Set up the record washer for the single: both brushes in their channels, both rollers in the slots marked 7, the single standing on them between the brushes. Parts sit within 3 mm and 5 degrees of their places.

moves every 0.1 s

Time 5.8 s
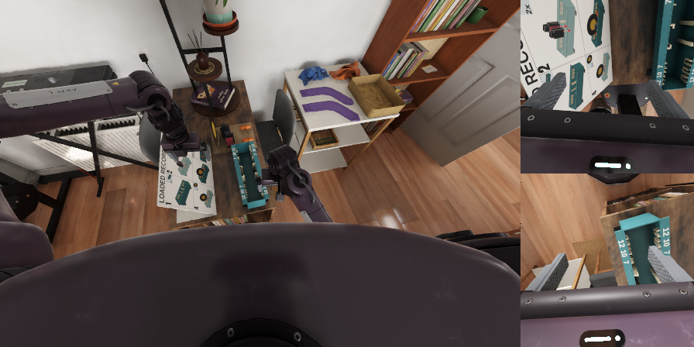C563 R514659314500600500400500496110e558624237 L435643337500600500600500505110e388545288

R501499499 L501499499
B500498503
B500493510
B500486520
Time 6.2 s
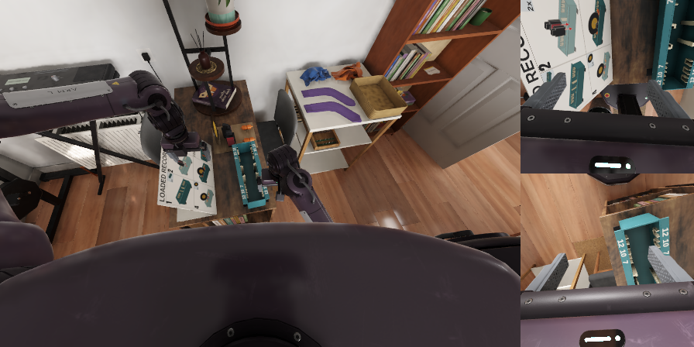C563 R514659314500600500400500496110e558624236 L436643337500600500600500505110e389545289

B500479530
B500472540
B500465549
R502500499 B501460556
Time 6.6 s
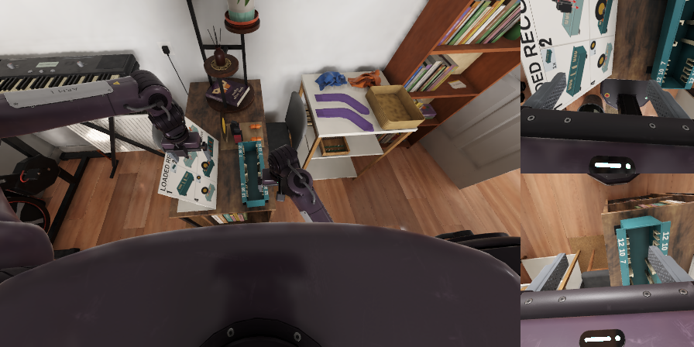C563 R514659314500600500400500496110e557624235 L436643337500600500600500505110e388545291

B501456563
B502452569
B502448574
B502446577
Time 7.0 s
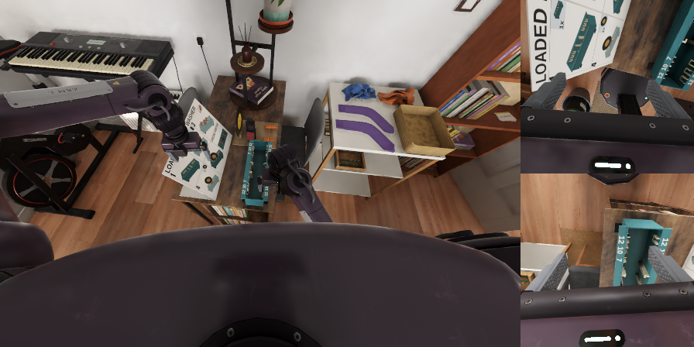C563 R514659314500600500400500496110e556624235 L435643338500600500600500505110e388545292

B502445578
B503445579
B503446578
B503447577
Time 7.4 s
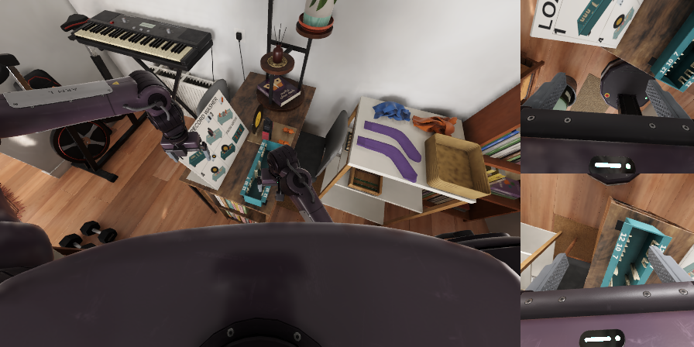C563 R514659314500600500400500496110e555624236 L435643338500600500600500505110e387545292

B502449573
B501452568
B501457562
B501462555
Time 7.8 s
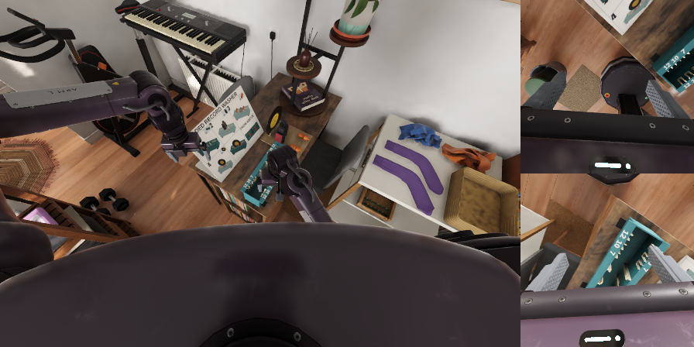C563 R514659314500600500400500496110e557624237 L435643338500600500600500505110e388545288

B501467548
B500473539
B500479529
B500486519
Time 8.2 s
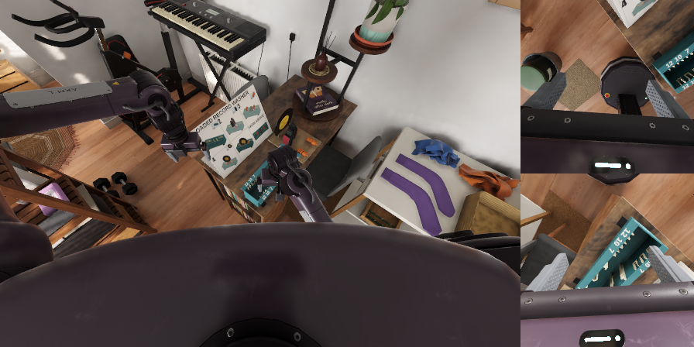C563 R514659314500600500400500496110e557624236 L435643337500600500600500505110e387545289

B500494510
B500497506
B500493511
B500485521
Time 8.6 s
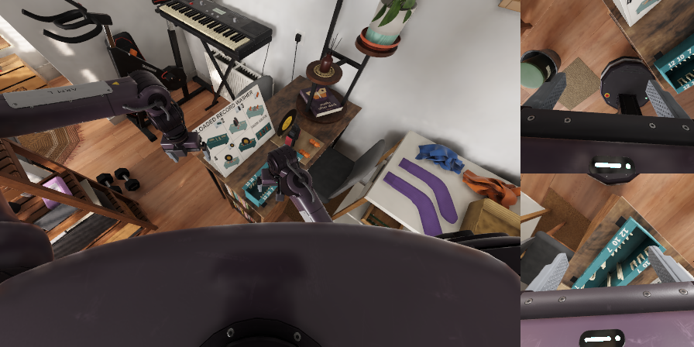C563 R514659314500600500400500496110e559624236 L436643337501600500600499505110e390545289

B500478531
B501471541
B501465549
B501460557
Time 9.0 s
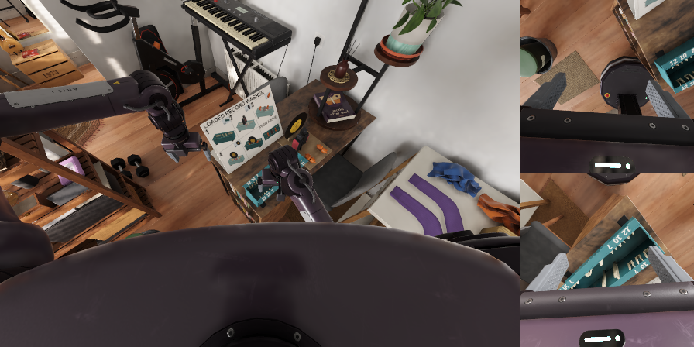C563 R514659314500600500400500496110e556624235 L436643337500600500600500505110e388545291

B502456564
B503452570
B503449574
B503446577
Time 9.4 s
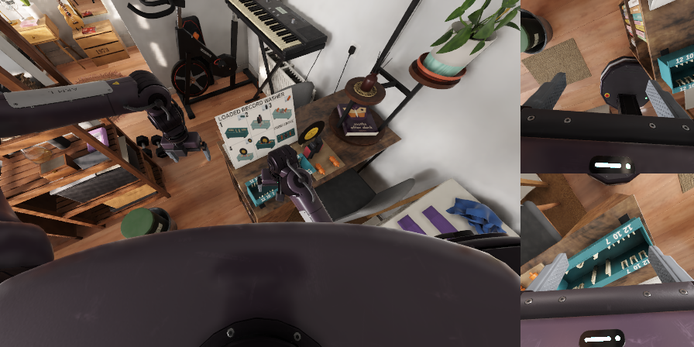C563 R514659314500600500400500496110e556624235 L435643338500600500600500505110e388545292

B504445579
B504446579
B504446579
B503448576
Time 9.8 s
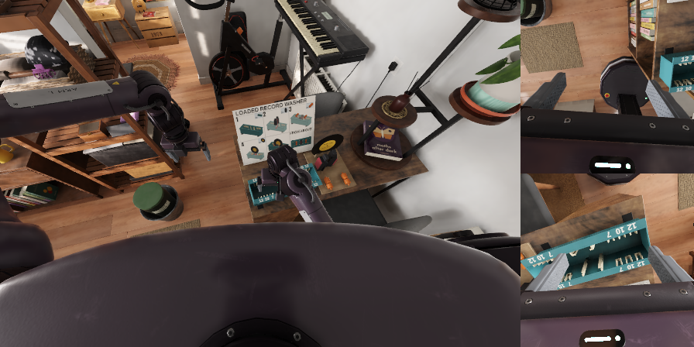C563 R514659314500600500400500496110e557624237 L435643338500600500600500505110e388545289

B503450572
B503454567
B502458561
B501463554
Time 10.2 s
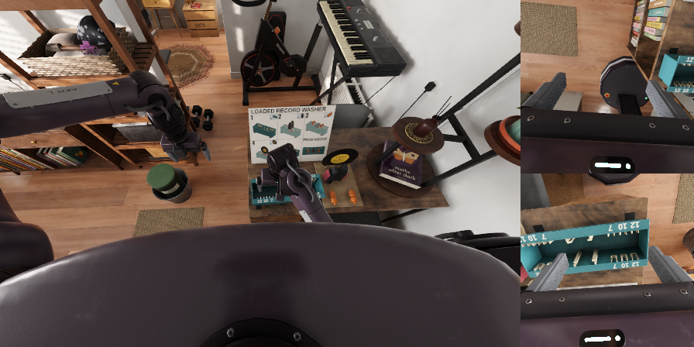C563 R514659314500600500400500496110e555624236 L435643338500600500600500505110e387545290

B501468546
B501474537
B501481528
B500488518
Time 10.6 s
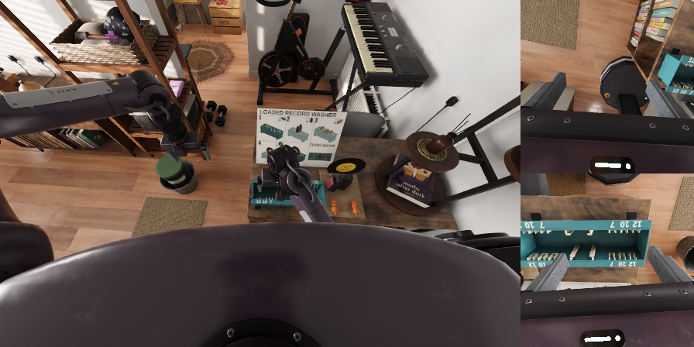C563 R514659314500600500400500496110e557624237 L435643338500600500600500505110e387545288

B500495508
hold
hold
hold
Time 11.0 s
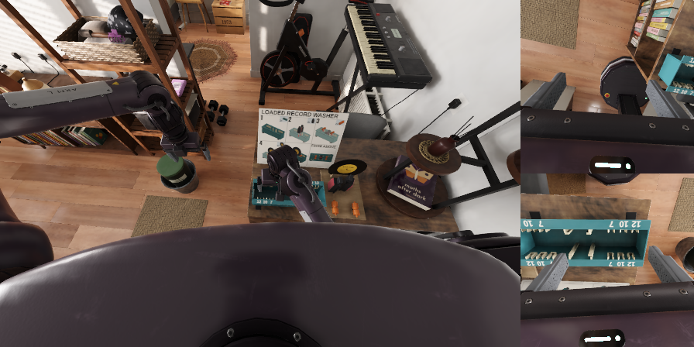C563 R514659314500600500400500496110e558624237 L435643337500600500600500505110e389545288

hold
hold
hold
R501499501501499500500
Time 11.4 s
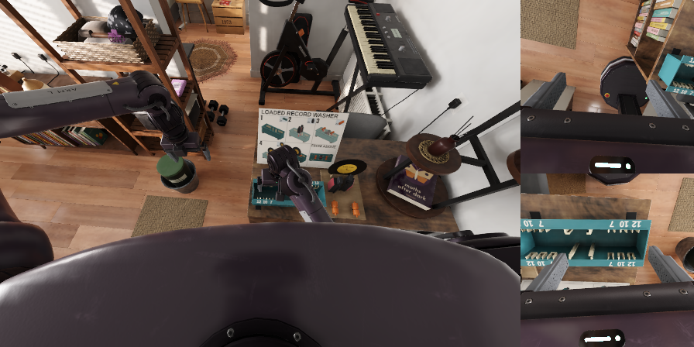C563 R514659314500600500400500496110e558624237 L435643337500600500600500505110e388545288

R499498507504497499500
R498496515509493498500
R497493523513489497500
R495490529517484496500
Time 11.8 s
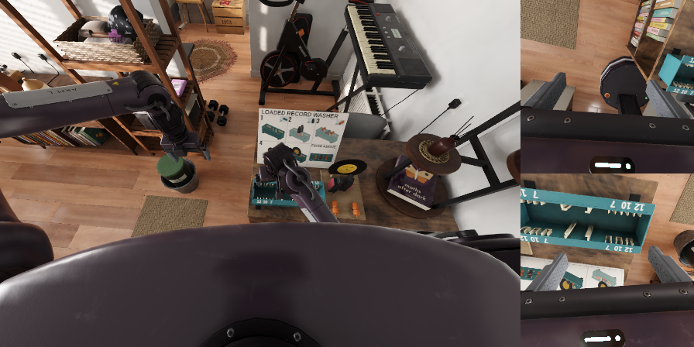C563 R512657322503599515402506483110e563624241 L435643337500600500600500505110e388545288

R493488533520480496500
R490488533521477496500
R487489530521474495500
R487491525520470494500
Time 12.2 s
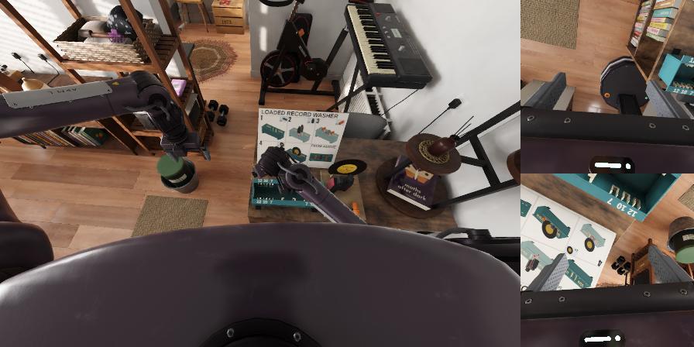C563 R508653335501591542412521457110e576620254 L435643337500600500600500505110e388545288

R491497517517468494500e536478532
R497505508512467493500e538472532
R508513499506467491500e539467528
R522521491501469490500e539463523
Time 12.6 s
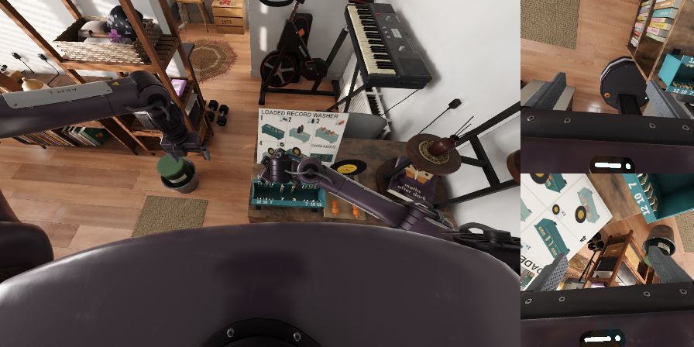C563 R508656339485582555451541424110e593608268 L435643337500600500600500505110e388545288

R536526484496473490500e538460518
R550528479490477489500e535459513
R562526474486482488500e532458508
R570522470484487489500e529458502
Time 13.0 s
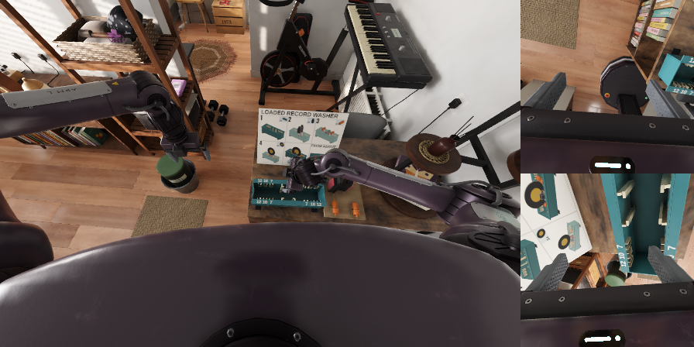C563 R531668330485592536484534407110e609589273 L435643337500600500600500505110e388545288

R572516468483492490500e525461498
R569510467483496490500e520466496
R563504467483499492500e516471494
R554500469485501494500e511477493
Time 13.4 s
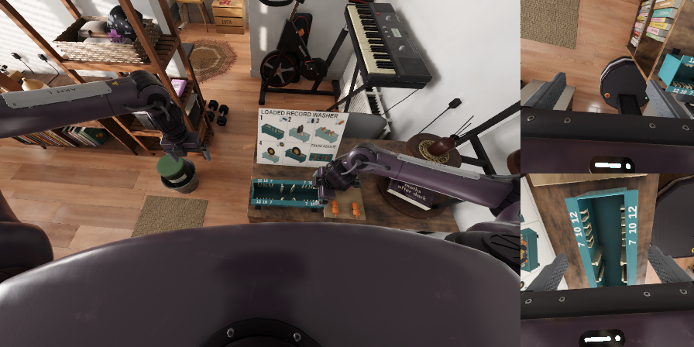C563 R559671316495599512492511401110e619573270 L435642337500600500600500505110e388545288

R542498473488502495500e508483493
R530497479491502496500e505488496
R518497487494502498500
R507499494
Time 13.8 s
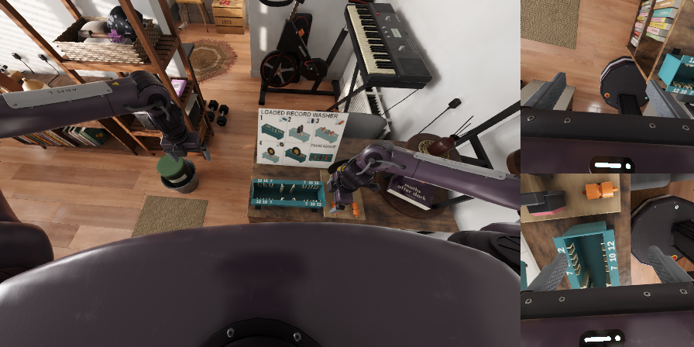C563 R571671309499600500489500401110e623567267 L435643337500600500600500505110e388545288

hold
hold
R500499499
hold
R502499502
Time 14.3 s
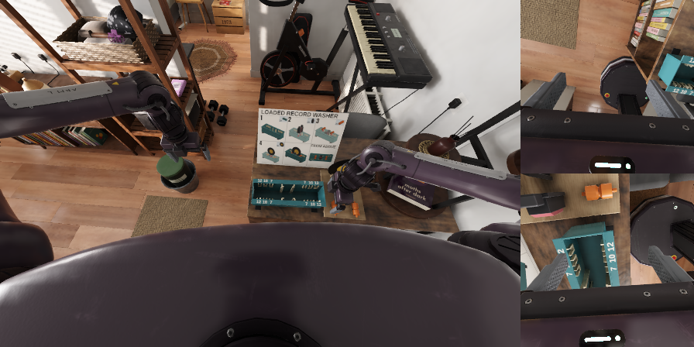C563 R571671309499600500489500401110e623567267 L435643337500600500600500505110e388545288

R506499507
R513499516
R520499525500500499460
R527502534500500499460
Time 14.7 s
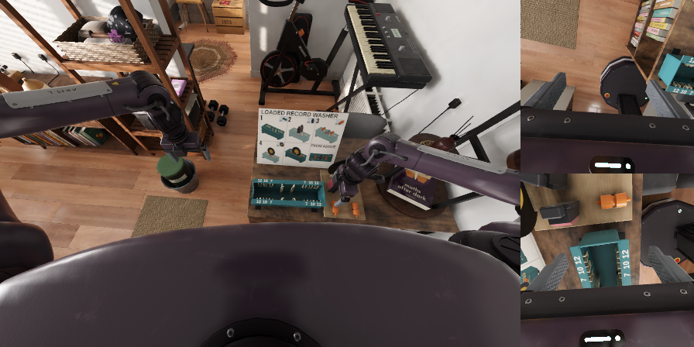C563 R578671318500600500489500401110e622567268 L435643337500600500600500505110e388545288

R531505539500500500460
R530510537
R525515531501500499460
R517515521501500499465
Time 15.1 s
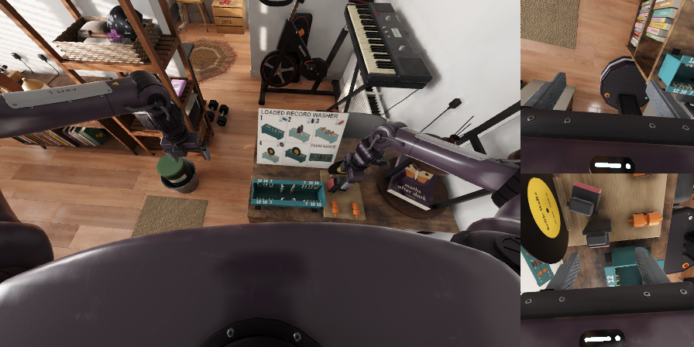C563 R590676333500600500489500401067e619570273 L435643337500600500600500505110e388545287

R510511512
R505505505
hold
hold
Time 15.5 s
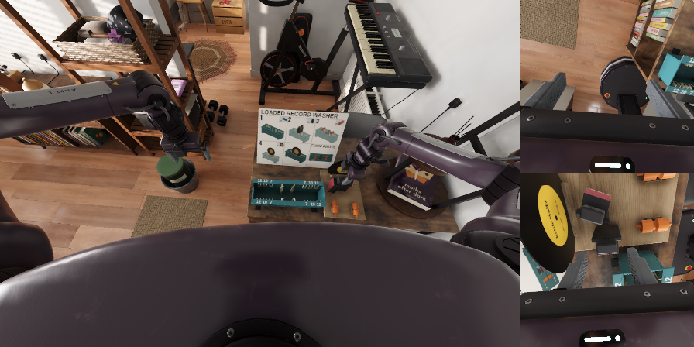C563 R592679335501600500489500401054e617572276 L435643337500600500600500505110e388545287

hold
hold
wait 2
R498498498
hold
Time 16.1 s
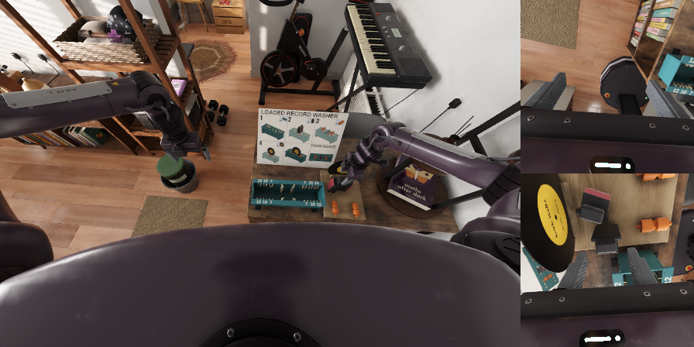C563 R592678335501600500489500401054e617571276 L435643337500600500600500505110e388545287

hold
R500505499
R501512500
R500518499500499500500
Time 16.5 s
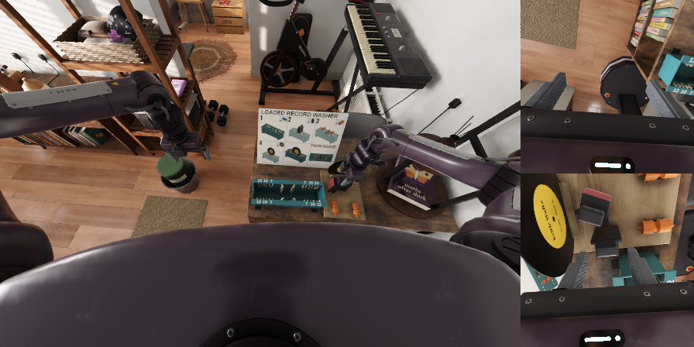C563 R593682335501600500490500401054e616573276 L435643337500600500600500505110e388545288

R500520499
R500517499
R499512499
R499506498
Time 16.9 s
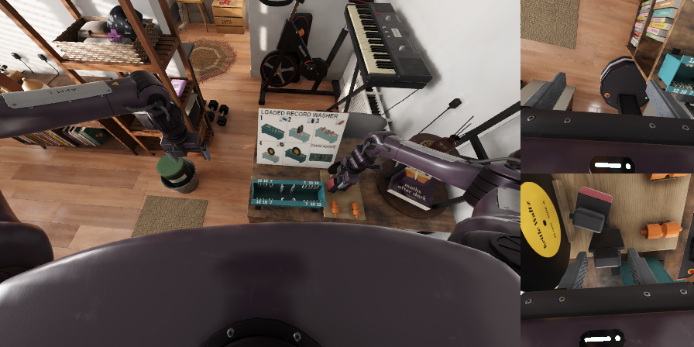C563 R592689335501600500490500400054e614576278 L435643337500600500600500505110e388545287

hold
R500499499
R500499499500500500460
R500499499500500500460
R499499499500500500460
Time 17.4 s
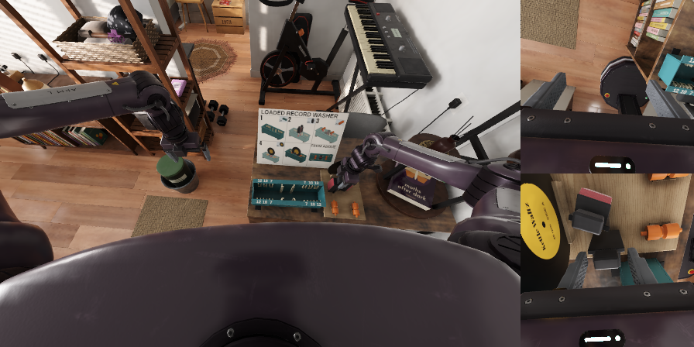C563 R593689335501600500490500400048e614577278 L435643337500600500600500505110e388545287

hold
R499499499500500500460
hold
hold
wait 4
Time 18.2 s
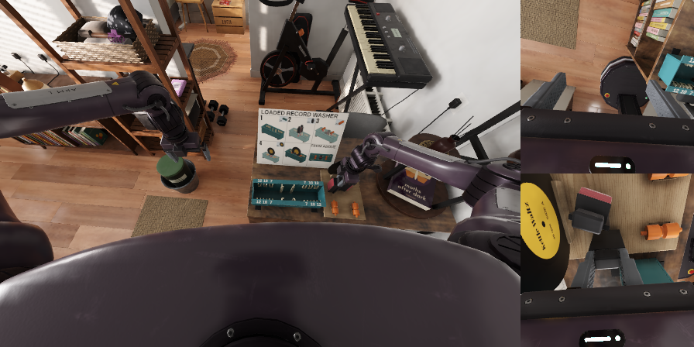C563 R592689335501600500490500400031e614577278 L435643337500600500600500505110e388545287

R499492499
R499482499500499500500
R499468499500493500500e508483498
R497455498500485500500
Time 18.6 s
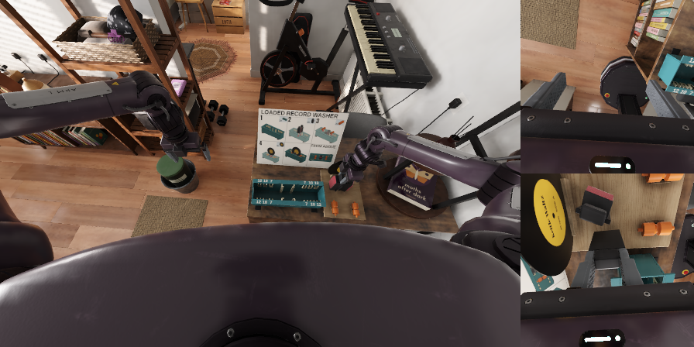C563 R592682335500600500495500400031e616573276 L435643337500600500600500505110e388545287

R489447498500476500500
R480445497500470500500
R469451497500466500500
R460462496499464500500
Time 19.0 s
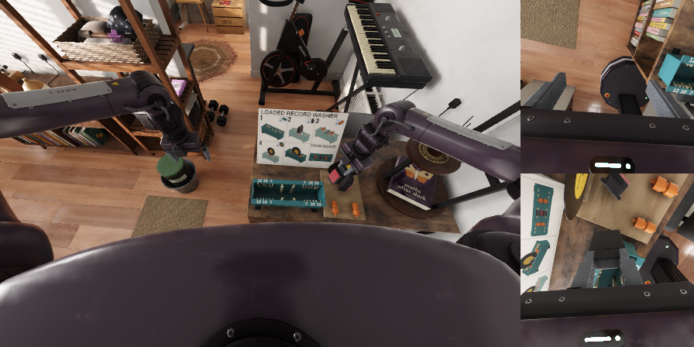C563 R582658335500600501543501410031e620564275 L435643337500600500600500505110e387545288

R451475495499464500500e488495523
R448485495500464500500e484490529
R446492495500464500500e479490533
R445498494500465500500e473491536
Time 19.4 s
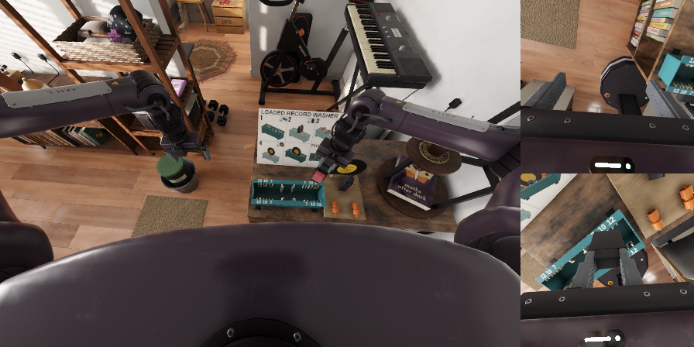C563 R559652333500600500584500446031e614560285 L435642337500600500600500505110e388545287

R442504493500466500500e466496538
R441509494500467500500e462499537
R449518495500473500500e462506531
R461524496500480500500e467512522
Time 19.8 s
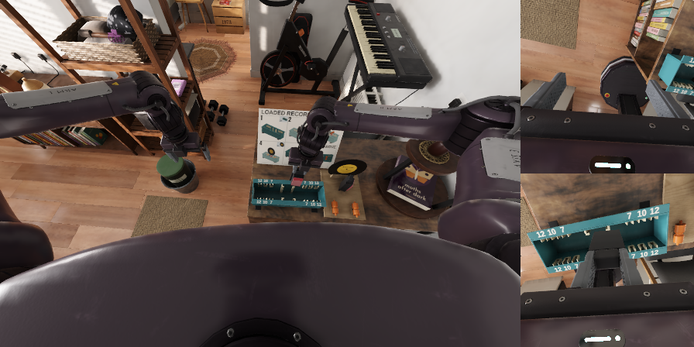C563 R536658331501600500599499488031e599560301 L435643337500600500600500505110e388545287

R477523496500488501500e478513512
R492517498
R500508499
R501502498
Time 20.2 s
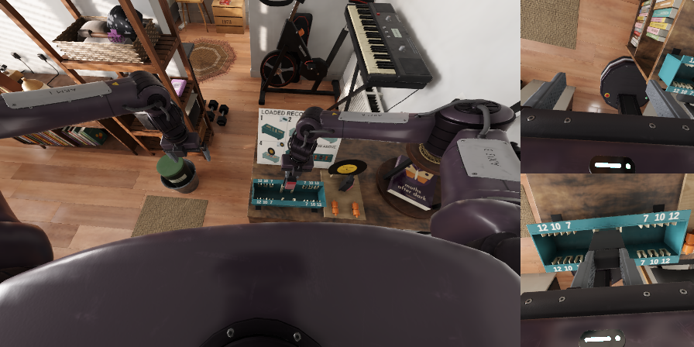C563 R532665330500600500600500495031e593564303 L435643337500600500600500505110e388545287

hold
hold
R500497501498500499500
R501495502495500499500
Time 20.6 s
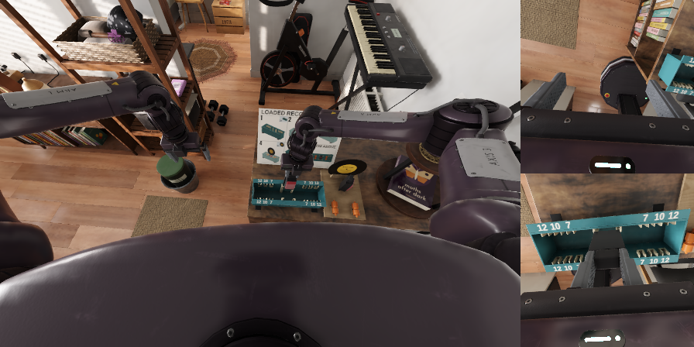C563 R532664331501600499600499495031e593564304 L435643337500600500600500505110e388545287

R501494502494500500500
R501495502494500500500
hold
hold
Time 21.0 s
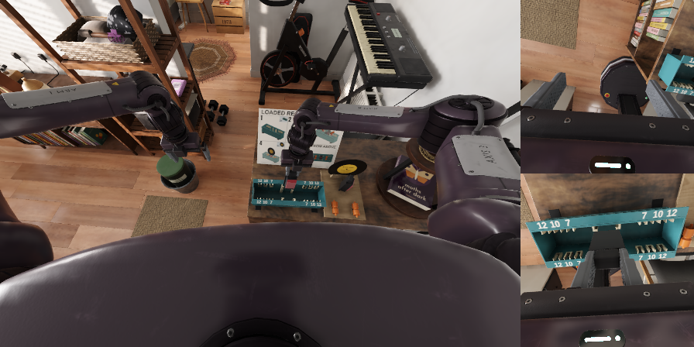C563 R532663332501600491600499495031e590563305 L435643337500600500600500505110e388545287

hold
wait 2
R501499499
R502499499
hold
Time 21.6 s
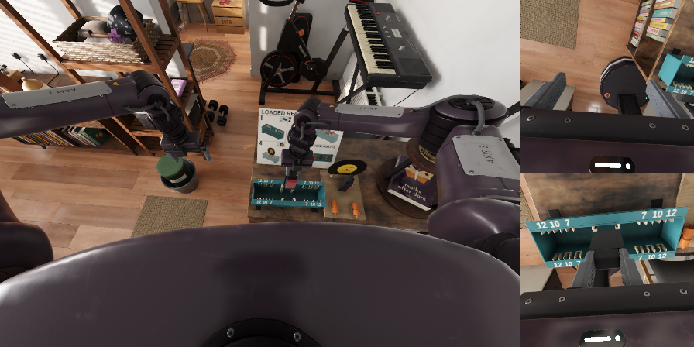C563 R532663332501600491600499495031e591563305 L435643337500600500600500505110e388545287

hold
hold
R500504497498500501500
R500509496496500501500
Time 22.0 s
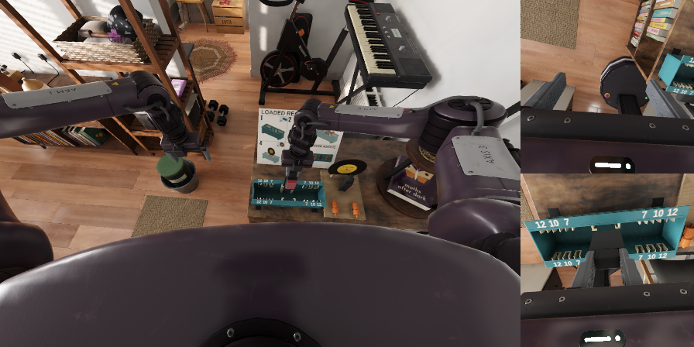C563 R533664331500599489600499495031e591564305 L435643337500600500600500505110e388545287

R500510497497500501500
R500508498
R500507499
R501506499
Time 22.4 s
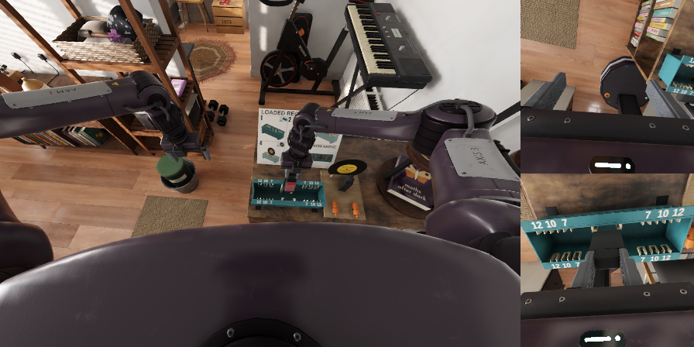C563 R532668331500599487600500495031e589566305 L435643337500600500600500505110e388545287

hold
hold
R500500499
hold
hold
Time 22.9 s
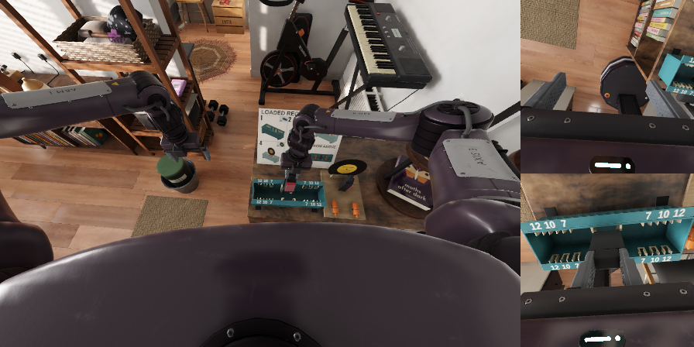C563 R532669331500599487600500495031e589566305 L435643337500600500600500505110e388545287

R501505498
R501513498
R501526498
R501539498
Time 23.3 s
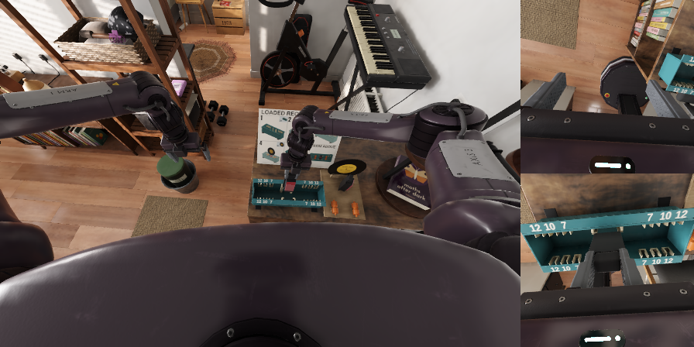C563 R532671332499599487600500495031e588568307 L435643338500600500600500505110e388545289

R501501501
hold
hold
hold
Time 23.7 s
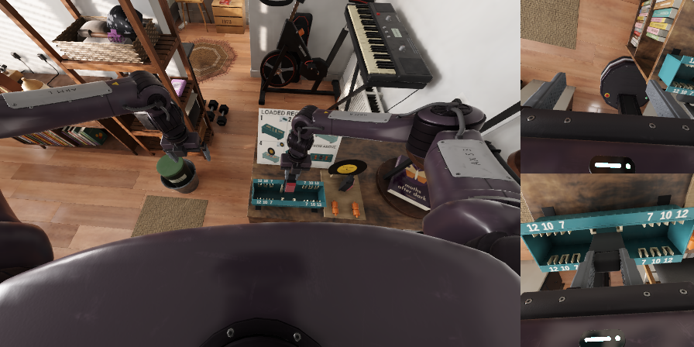C563 R532671331500599485600499495031e587568306 L435643337500600500600500505110e388545287

hold
R500493502
R500489502503500500500
R501489500507500500500
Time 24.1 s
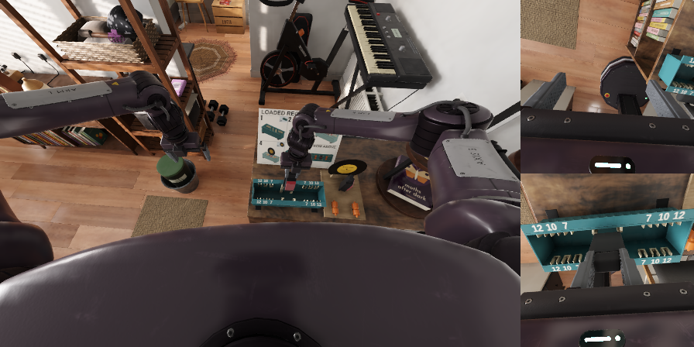C563 R532668332500599490600500495031e589566305 L435643337500600500600500505110e388545287

R501491497510500500500
R501494496510500500500
R501496497508500500500
hold
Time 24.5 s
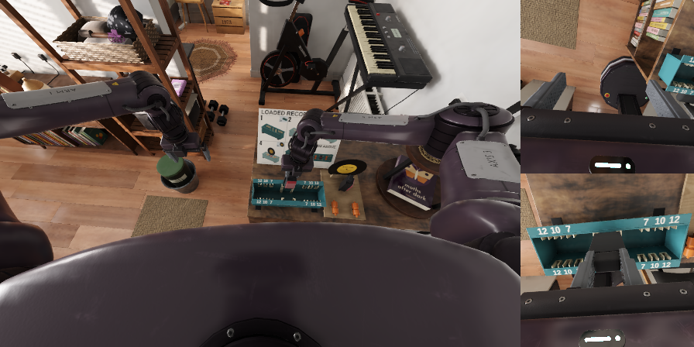C563 R532666331500600503600500495031e594565303 L435643337500600500600500505110e388545288

hold
hold
hold
R500503497499500500500
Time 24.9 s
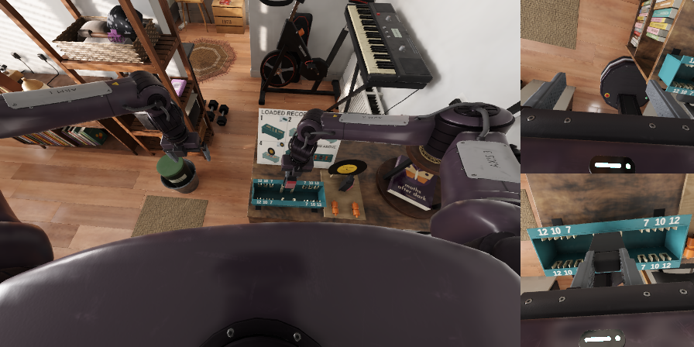C563 R532666331500600502600500495031e594565303 L435643337500600500600500505110e388545287

R500507496
R500508497499499500500
R500507499
R500507500
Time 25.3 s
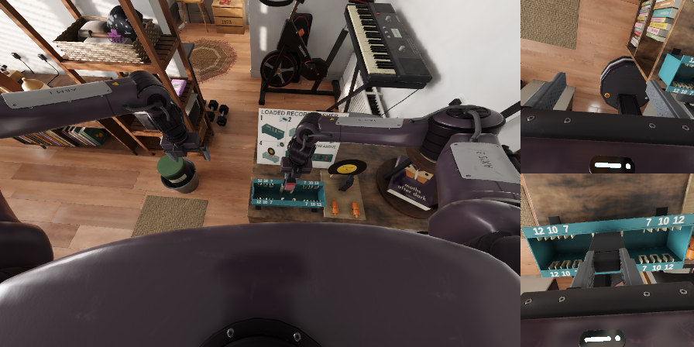C563 R532670331500600501600500496031e593567303 L435643337500600500600500505110e388545287

R501506499
hold
hold
hold
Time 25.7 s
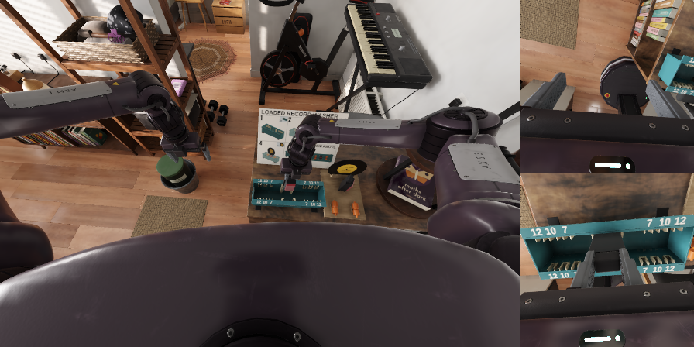C563 R532671331500600501600500496031e593568303 L435643337500600500600500505110e388545287

R500506499
R500514499
R500522499
R500528499
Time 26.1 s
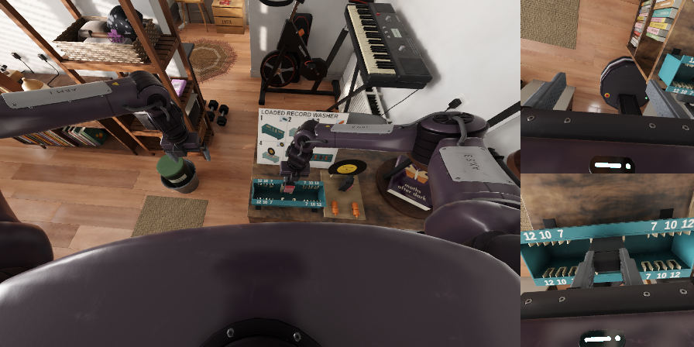C563 R532679331500600501600500496031e591570303 L435643337500600500600500505110e388545287

R500531499
R500529499
R501521499
R501512499
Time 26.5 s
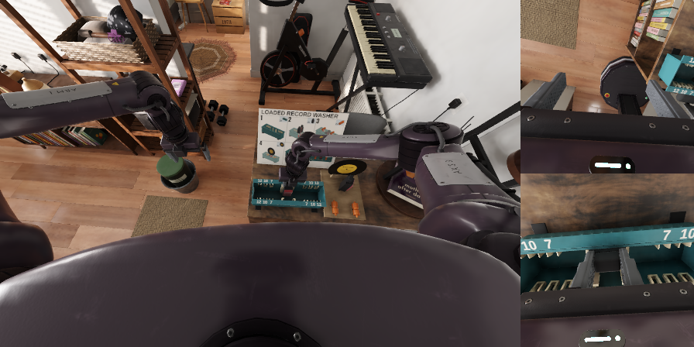C563 R532689331500600501600500496031e587577303 L435643337500600500600500505110e388545287

R500505499
R500501500
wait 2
R501499499500500500516
hold
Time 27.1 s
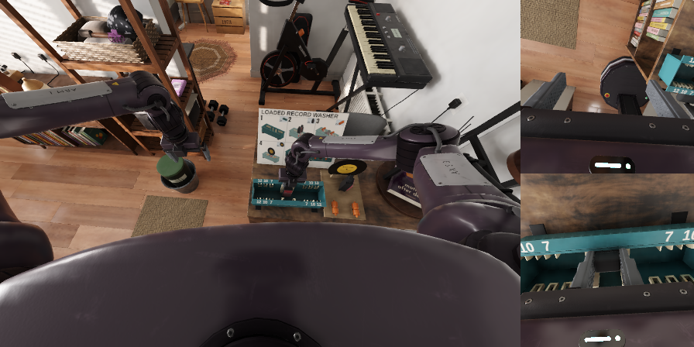C563 R532691331500600501600500496031e586578303 L435643337500600500600500505110e388545288

hold
hold
R500499499
hold
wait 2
